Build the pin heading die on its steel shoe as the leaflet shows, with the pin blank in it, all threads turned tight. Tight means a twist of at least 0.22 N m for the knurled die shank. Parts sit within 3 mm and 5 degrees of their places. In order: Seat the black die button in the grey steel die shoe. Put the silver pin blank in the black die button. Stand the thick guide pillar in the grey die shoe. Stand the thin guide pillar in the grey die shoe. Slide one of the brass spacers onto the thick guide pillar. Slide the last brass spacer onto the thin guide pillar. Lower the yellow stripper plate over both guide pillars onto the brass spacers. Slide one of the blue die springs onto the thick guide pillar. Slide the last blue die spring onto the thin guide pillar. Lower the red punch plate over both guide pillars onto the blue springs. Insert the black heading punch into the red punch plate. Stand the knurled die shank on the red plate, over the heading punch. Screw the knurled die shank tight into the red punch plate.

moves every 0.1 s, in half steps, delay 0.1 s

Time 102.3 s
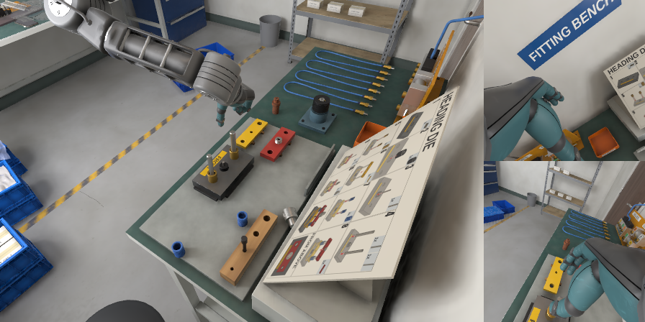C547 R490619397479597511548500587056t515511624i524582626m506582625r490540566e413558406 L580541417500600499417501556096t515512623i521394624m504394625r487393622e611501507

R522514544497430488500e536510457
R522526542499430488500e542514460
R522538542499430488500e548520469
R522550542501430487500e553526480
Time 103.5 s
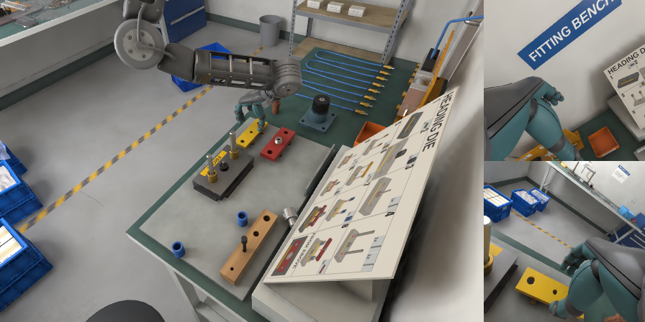C547 R503650421500600500419500558056t515511624i524582626m506582625r490540566e444573398 L580541417500600499417501556096t515512623i521394624m504394625r487393622e611501507

hold
R500500500
hold
R500502500
R498514498
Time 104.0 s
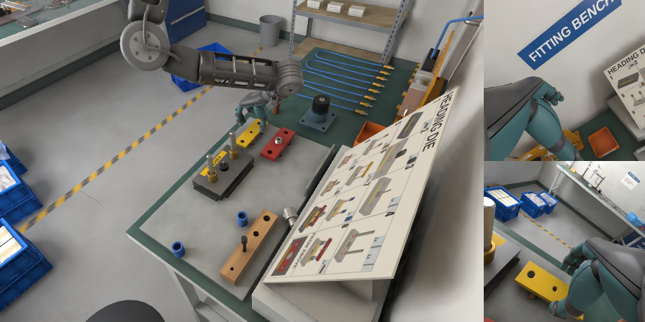C547 R503651422500600500417500556056t515511624i524582626m506582625r490540566e445573398 L580541417500600499417501556096t515512623i521394624m504394625r487393622e611501507

R498526498500502500500
R500530498
R500528498
R498518500
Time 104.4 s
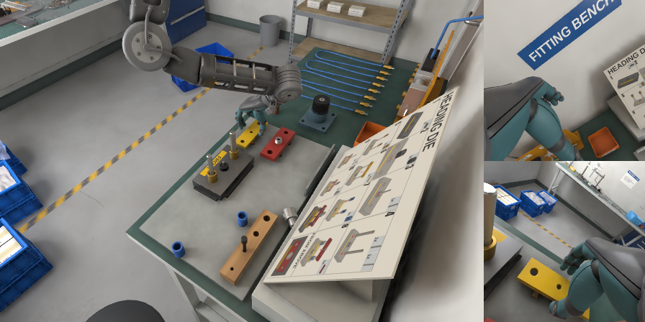C547 R503656422500600500418500557056t515511624i524582626m506582625r490540566e447574399 L580541417500600499417501556096t515512623i521394624m504394625r487393622e611501507

hold
R500500500
hold
hold
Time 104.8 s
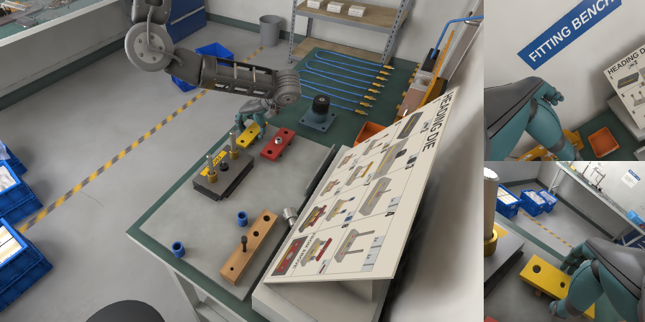C547 R503658422500600500418500557056t515511624i524582626m506582625r490540566e447574399 L580541417500600499417501556096t515512623i521394624m504394625r487393622e611501507

hold
Rt500506500i500495500m500495500
hold
Ri500495500m500495500
Rt500504500i500494500m500495500
Rt500504500i500494500m500495500
